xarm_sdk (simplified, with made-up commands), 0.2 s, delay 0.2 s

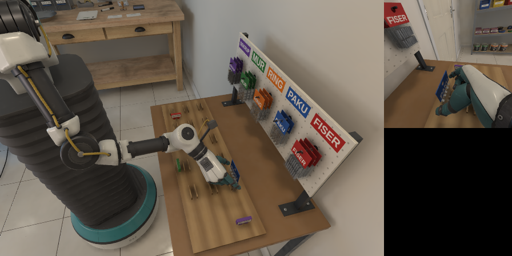R 422 -584 79, 67 -23 -71, -34 -94 0, 60, tips 15 -4 124, 15 97 126, 6 44 74, -10 40 66, -21 39 60. Base. Camera 89 -840 716, 38 59 -71, 84 -55 -1
arm.set_servo_cartesian([422.0, -584.4, 78.6, -179.7, -44.9, -19.8])
arm.set_gripper_position(527)
arm.move_thumb(14.8, -4.1, 124.5)
arm.move_index(14.8, 97.4, 125.8)
arm.move_middle(6.2, 43.5, 74.0)
arm.move_ring(-9.7, 40.3, 65.8)
arm.move_little(-20.9, 39.5, 59.7)
base.move(0.0, 0.0, 0.0)

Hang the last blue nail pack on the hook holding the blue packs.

arm.set_servo_cartesian([423.5, -585.3, 72.1, -179.7, -44.9, -19.8])
arm.set_gripper_position(530)
arm.move_thumb(15.0, -4.9, 124.4)
arm.move_index(14.9, 97.4, 125.8)
arm.move_middle(6.2, 43.6, 73.7)
arm.move_ring(-9.8, 40.1, 65.4)
arm.move_little(-21.0, 39.5, 59.4)
base.move(-0.1, 0.1, 0.0)
